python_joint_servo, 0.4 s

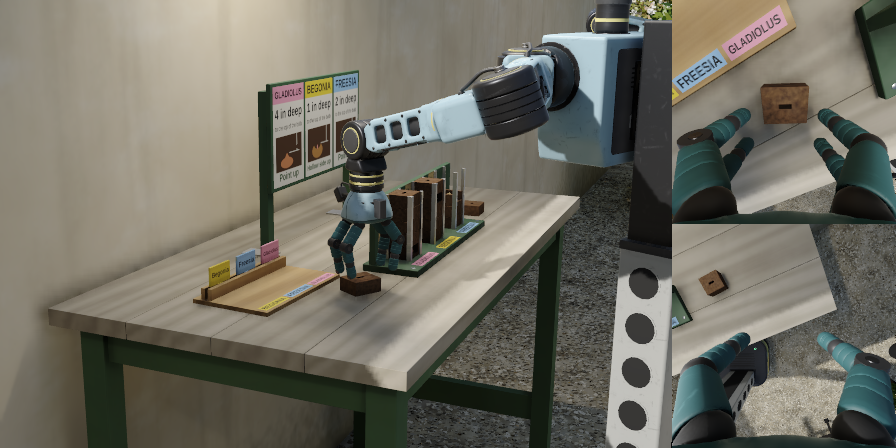R joints 83 103 -65 135 -84 89 -58, 353 -368 240, 25 0 -97, 1 -100 0, 69, tips 19 -43 131, 19 43 131, -19 92 115, -19 -92 115. L joints 91 127 -111 131 -104 75 -95, 218 467 53, 0 -1 -100, -18 -98 1, 69, tips 19 43 131, 19 -43 131, -19 -43 131, -19 43 131. Torso joints 702. Base. Camera -868 1554 498, 71 -66 -24, -68 -73 0
right.servo_j([1.450, 1.805, -1.142, 2.356, -1.466, 1.553, -1.009])
right.gripper.move(0.069)
right.move_thumb(0.019, -0.043, 0.131)
right.move_index(0.019, 0.043, 0.131)
right.move_middle(-0.019, 0.092, 0.115)
right.move_ring(-0.019, -0.092, 0.115)
left.servo_j([1.582, 2.222, -1.933, 2.289, -1.807, 1.316, -1.651])
left.gripper.move(0.069)
left.move_thumb(0.019, 0.043, 0.131)
left.move_index(0.019, -0.043, 0.131)
left.move_middle(-0.019, -0.043, 0.131)
left.move_ring(-0.019, 0.043, 0.131)
torso.move(0.702)
base.move(0.000, 0.000, 0.000)

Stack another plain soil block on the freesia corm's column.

right.move_index(0.019, 0.044, 0.131)
left.servo_j([1.574, 2.210, -1.958, 2.280, -1.825, 1.287, -1.643])
left.move_thumb(0.019, 0.044, 0.132)
left.move_index(0.019, -0.043, 0.132)
left.move_ring(-0.019, 0.044, 0.131)
